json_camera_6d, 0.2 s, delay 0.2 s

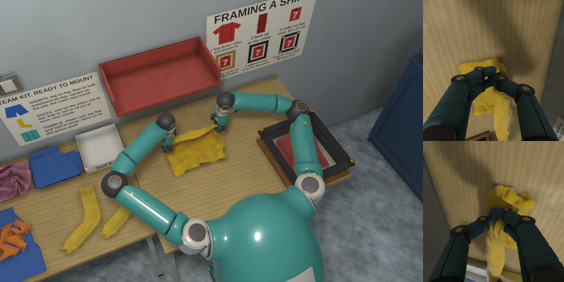R 26 -68 1715, -12 39 91, 41 86 -31, 0, tips 0 -2 142, 12 2 144, -12 6 145. L -197 18 1650, -11 38 92, -23 -91 35, 0, tips 0 -1 141, 12 -3 144, -12 -3 144. Base. Camera 1491, 1 -59 -81
{"right": {"position": [0.026, -0.068, 1.715], "rotation": [0.903, -0.341, 0.262, 0.414, 0.857, -0.307], "gripper": 0.000, "thumb": [0.000, -0.002, 0.142], "index": [0.012, 0.002, 0.144], "middle": [-0.012, 0.006, 0.145]}, "left": {"position": [-0.197, 0.018, 1.650], "rotation": [-0.967, 0.169, -0.189, -0.227, -0.908, 0.352], "gripper": 0.000, "thumb": [0.000, -0.001, 0.141], "index": [0.012, -0.003, 0.144], "middle": [-0.012, -0.003, 0.144]}, "base": [0.000, 0.000, 0.000]}

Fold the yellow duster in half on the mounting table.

{"right": {"position": [0.039, -0.035, 1.716], "rotation": [0.902, -0.343, 0.262, 0.422, 0.827, -0.371], "gripper": 0.000, "thumb": [0.000, 0.013, 0.132], "index": [0.012, -0.010, 0.137], "middle": [-0.012, -0.010, 0.137]}, "left": {"position": [-0.181, 0.055, 1.648], "rotation": [-0.968, 0.175, -0.177, -0.235, -0.879, 0.415], "gripper": 0.000, "thumb": [0.000, -0.015, 0.132], "index": [0.012, 0.010, 0.137], "middle": [-0.012, 0.011, 0.137]}, "base": [0.000, 0.000, 0.000]}
